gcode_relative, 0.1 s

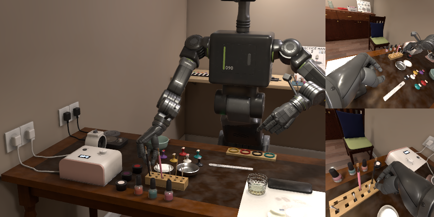R 663 -211 74, 31 24 -92, 62 -79 0, 0, tips 15 38 124, 16 56 125, 7 43 74, -10 40 66, -21 39 59. L 490 165 200, -12 -69 -71, -99 17 0, 5, tips 15 -32 125, 15 -61 126, 6 -43 75, -10 -40 66, -21 -39 60. Base. Camera 1889 292 662, -90 -33 -28, -35 94 0

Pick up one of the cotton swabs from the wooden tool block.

T1 G91 G1 X0.4 Y-1.3 Z10.9
T2 G91 G1 X0.6 Y0.1 Z0.0 A-0.8 B0.1 C0.3 S5.0
